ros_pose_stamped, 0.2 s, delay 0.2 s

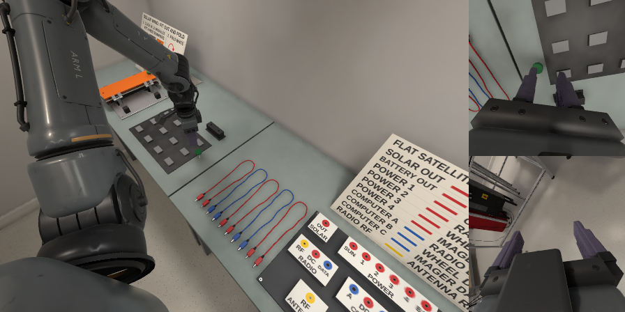R -416 -257 949, -78 -20 -59, 15 86 -49, 94. L 204 637 884, -1 0 -100, -3 100 0, 36. Base. Head 72 52. Camera 184 72 1462, 20 59 -78, 95 -32 0
right_pose: {position: {x: -0.4163, y: -0.2569, z: 0.9494}, orientation: {x: -0.177, y: -0.874, z: 0.197, w: 0.408}}
right_gripper: {position: 0.0940}
left_pose: {position: {x: 0.2040, y: 0.6373, z: 0.8836}, orientation: {x: 0.016, y: -1.000, z: 0.001, w: 0.003}}
left_gripper: {position: 0.0364}
base: {forward: 0.0000, left: 0.0000, turn_left: 0.000}
head: {pan: 1.248, tilt: 0.902}

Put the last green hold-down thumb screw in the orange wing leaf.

left_pose: {position: {x: 0.2160, y: 0.6174, z: 0.8820}, orientation: {x: 0.175, y: -0.985, z: 0.000, w: 0.002}}
base: {forward: 0.0000, left: 0.0003, turn_left: 0.000}
